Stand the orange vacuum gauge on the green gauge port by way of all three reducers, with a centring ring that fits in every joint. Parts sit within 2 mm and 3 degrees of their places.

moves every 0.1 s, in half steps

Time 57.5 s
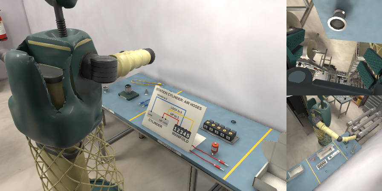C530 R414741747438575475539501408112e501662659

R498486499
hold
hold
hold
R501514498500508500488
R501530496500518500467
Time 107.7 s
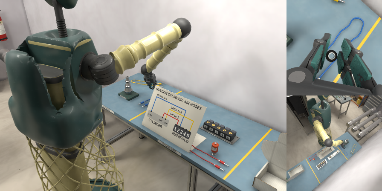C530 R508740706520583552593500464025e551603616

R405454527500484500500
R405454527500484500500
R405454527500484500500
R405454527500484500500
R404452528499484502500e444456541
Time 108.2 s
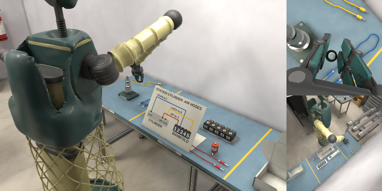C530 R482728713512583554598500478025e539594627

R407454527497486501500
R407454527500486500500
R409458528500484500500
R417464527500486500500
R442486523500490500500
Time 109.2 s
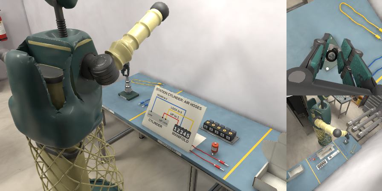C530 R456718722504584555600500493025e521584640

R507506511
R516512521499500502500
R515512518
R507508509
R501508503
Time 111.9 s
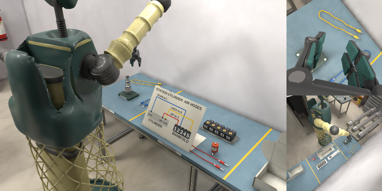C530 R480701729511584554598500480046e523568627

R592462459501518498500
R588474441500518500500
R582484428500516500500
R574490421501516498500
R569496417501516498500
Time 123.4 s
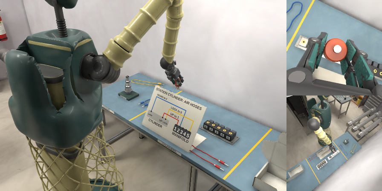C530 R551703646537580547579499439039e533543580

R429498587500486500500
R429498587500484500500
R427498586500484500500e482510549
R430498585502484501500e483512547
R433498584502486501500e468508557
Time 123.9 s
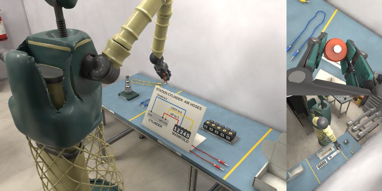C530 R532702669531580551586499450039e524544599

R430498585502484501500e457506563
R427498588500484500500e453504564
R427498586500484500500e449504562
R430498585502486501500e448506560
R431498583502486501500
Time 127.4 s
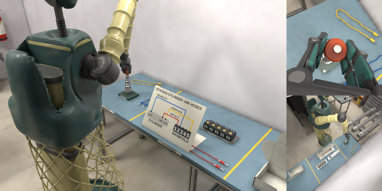C530 R459714723505580559600500493039e479558646

hold
hold
hold
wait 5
R498498499
hold
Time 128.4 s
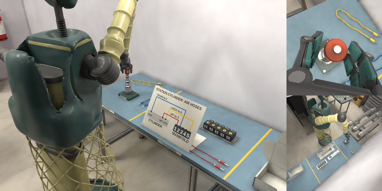C530 R458714723505580559600500493056e479558646

hold
hold
R499482491500500500513
R499460480500500500536
R497434469e484440456
R496416460500500500533e475424440
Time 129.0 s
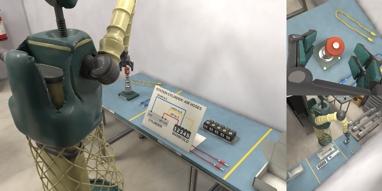C530 R458706719505580559600500493089e478550640

R496404460e470414427
R497402463500500500509e465414421
R498404465
R497410467498500499505
R497430473
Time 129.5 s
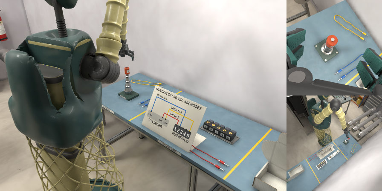C530 R458681709505580559600499493112e469529619

R497452484
R500476494
hold
hold
hold
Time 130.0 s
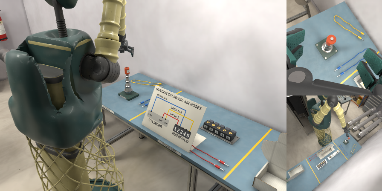C530 R457674706505581559600499493112e466524613

hold
hold
hold
hold
hold
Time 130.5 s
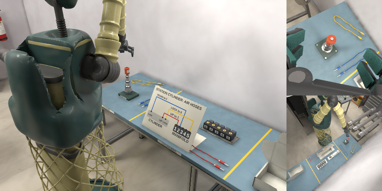C530 R457674706505581559600499493112e466524613

hold
hold
hold
hold
hold
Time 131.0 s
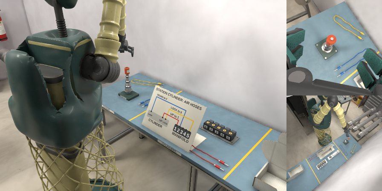C530 R457674706505581559600499493112e466524613

done
